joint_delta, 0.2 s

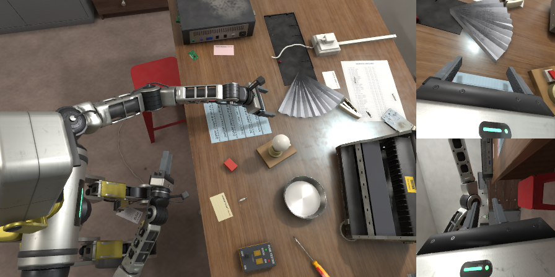R joints 13 11 -56 108 -109 25 29, 308 187 58, 17 98 2, 18 -1 -98, 30. L joints 52 35 -33 58 -147 47 16, 709 395 39, 78 10 -61, 13 -99 0, 100. Torso joints 276. Camera 433 -118 1001, 3 36 -93, 100 -5 1

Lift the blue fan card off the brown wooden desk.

R471463495470462492531500 L488492497483495475500500
